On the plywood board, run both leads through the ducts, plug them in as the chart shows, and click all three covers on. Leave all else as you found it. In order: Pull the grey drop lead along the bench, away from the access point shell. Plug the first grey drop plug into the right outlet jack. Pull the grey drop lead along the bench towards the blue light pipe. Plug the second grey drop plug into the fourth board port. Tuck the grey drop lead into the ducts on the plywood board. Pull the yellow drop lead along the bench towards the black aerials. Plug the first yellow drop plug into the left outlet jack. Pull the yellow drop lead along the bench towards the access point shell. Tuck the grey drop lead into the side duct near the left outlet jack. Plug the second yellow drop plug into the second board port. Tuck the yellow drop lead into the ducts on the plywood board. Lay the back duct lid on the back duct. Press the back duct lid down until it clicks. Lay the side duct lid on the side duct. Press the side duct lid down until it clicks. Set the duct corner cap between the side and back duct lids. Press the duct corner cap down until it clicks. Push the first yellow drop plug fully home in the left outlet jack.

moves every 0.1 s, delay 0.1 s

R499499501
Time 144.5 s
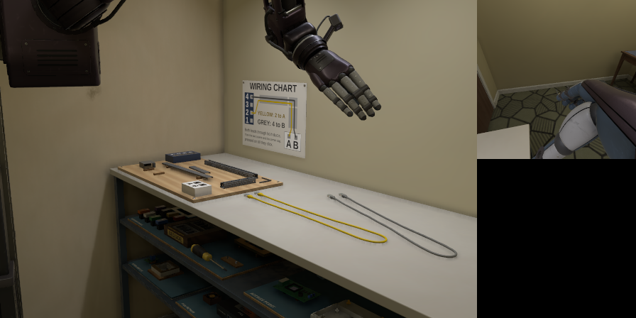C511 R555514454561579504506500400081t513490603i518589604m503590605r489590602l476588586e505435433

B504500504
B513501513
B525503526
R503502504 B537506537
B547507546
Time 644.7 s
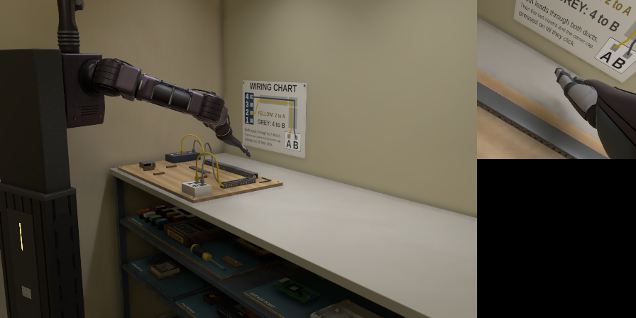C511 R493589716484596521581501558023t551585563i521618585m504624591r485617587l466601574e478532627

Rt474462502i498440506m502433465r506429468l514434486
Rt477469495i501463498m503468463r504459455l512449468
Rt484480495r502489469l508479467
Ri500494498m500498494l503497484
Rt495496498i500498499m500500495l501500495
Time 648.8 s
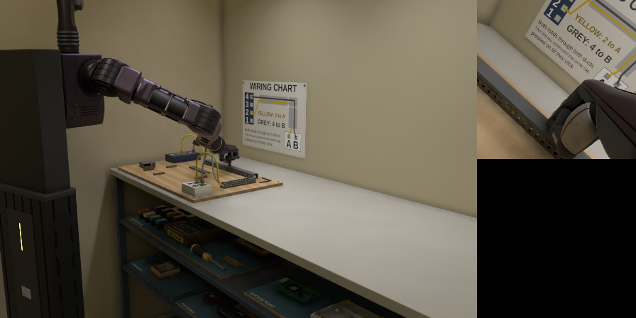C511 R493595717517593532565465567000t518537567i515539604m505537562r492534556l481533550e475541623

R490465502495507509500
R492476500
R496491500499501502500i500501500
hold
R499500500i500501500
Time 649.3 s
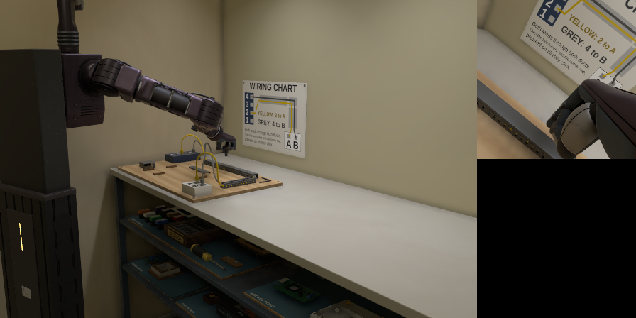C511 R490586718510596527573475564000t518537568i515538604m505537562r492534556l481533550e477535625

Rt500501501i499504502
Rt499500511i498514504
Rt498488529i497531504
Rt496465535i498542500l501500500
Rt496455524i500538496
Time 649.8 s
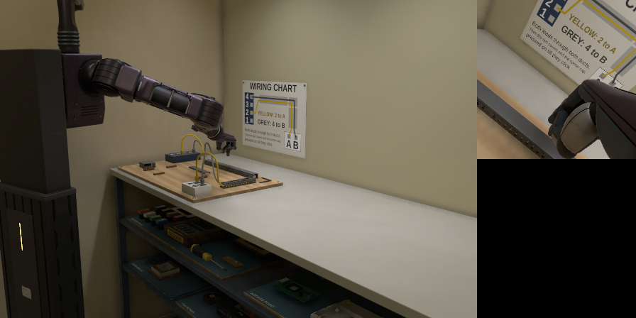C511 R490586718509596527573475564000t517536579i513551607m505537562r492534556l481533550e477535625

hold
hold
Rt500492499
hold
hold
R481505501497503504500t500506501i500497500e498500508
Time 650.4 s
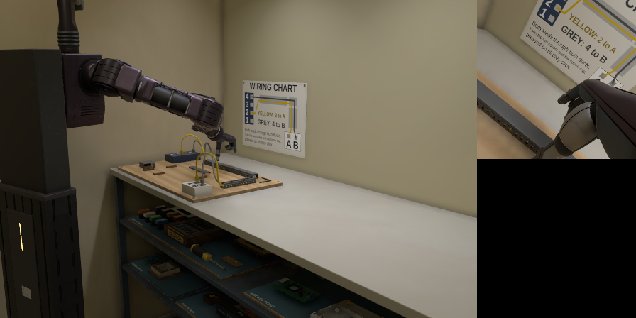C511 R490586718509596527573475564059t513490603i513586605m505537562r492534556l482533550e477535625

R462510503495506508500t500511499i500490495e495504515
R454511504495507510500t500514493i500489491
R454512504494507510500t500513488i500492489
R455512503494507510500t500510488i500492489
R458511503495506510500t500507495i500496497
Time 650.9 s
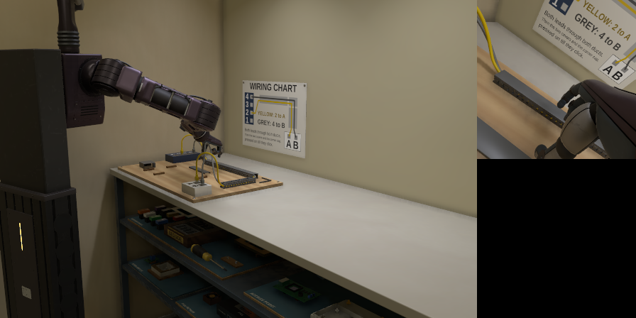C511 R475590719500598520580488559040t513503601i513573600m505537562r492534556l482533550e474539632

R473506502497504506500t500509500i501491498m500499499r500500499l500500499
Rt500501499i500498498m500499500r499500500l501500500
Rt500501498
Ri500500498m500500501l500500501
Rt500502499
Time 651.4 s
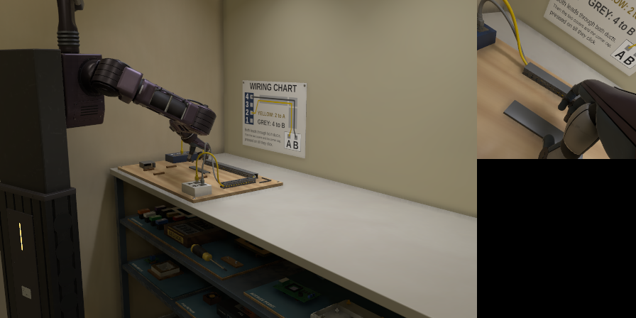C511 R461594719491598515585500553026t513512592i513565592m505536562r491534555l482533550e470542637

Rt500510498i501490498m500500499r500500499l500500499
R499507500t500503499i500497499m500501500r501500500l501500500
R500520499t500499500i500502501e497506500
R500526499m500500501
R500521499
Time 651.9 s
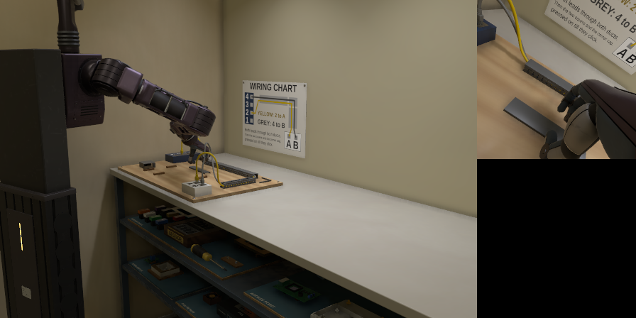C511 R462597719491598515585500553020t513517590i514561590m505537562r492534556l482532550e470543637

R498513499
hold
hold
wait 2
R499503500
R499505500t500499500
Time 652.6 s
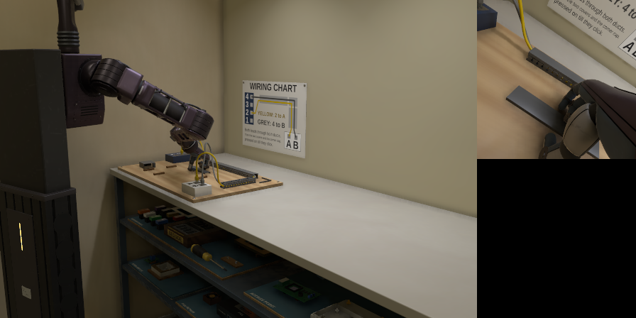C511 R462603719491598515585500553024t513514590i514565591m505537563r492534556l483532550e468546637

R499500500i499500500
hold
hold
hold
hold
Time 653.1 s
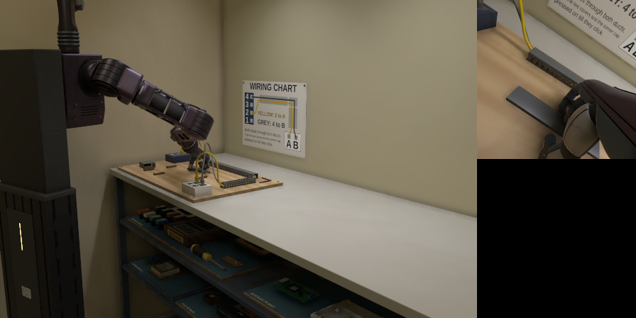C511 R462603719491598515585500553024t513514590i513565591m505537563r492534556l483532550e468546637

hold
Rt500503500i500496500
Rt501504500i501495500
hold
Rt501503500i501495500
Ri500495500
Rt500502500
